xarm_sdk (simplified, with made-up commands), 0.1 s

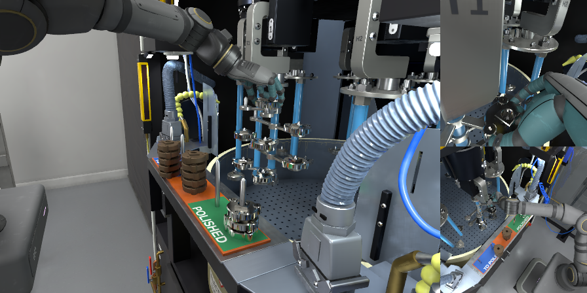R 648 -25 1080, 53 31 -79, 50 -86 1, 31, tips 13 9 105, 14 68 105, 5 37 56. Base. Camera 283 -549 1163, 41 86 -29, 90 -43 1
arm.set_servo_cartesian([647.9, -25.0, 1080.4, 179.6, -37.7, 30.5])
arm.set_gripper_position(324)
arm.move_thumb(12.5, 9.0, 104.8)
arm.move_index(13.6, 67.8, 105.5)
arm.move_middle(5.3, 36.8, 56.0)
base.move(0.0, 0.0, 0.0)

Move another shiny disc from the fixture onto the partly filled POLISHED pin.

arm.set_servo_cartesian([627.1, -37.6, 1094.9, 179.7, -37.8, 30.5])
arm.set_gripper_position(168)
arm.move_thumb(14.2, 28.9, 101.8)
arm.move_index(15.1, 48.5, 101.7)
arm.move_middle(5.3, 36.8, 54.3)
base.move(0.0, 0.3, 0.0)
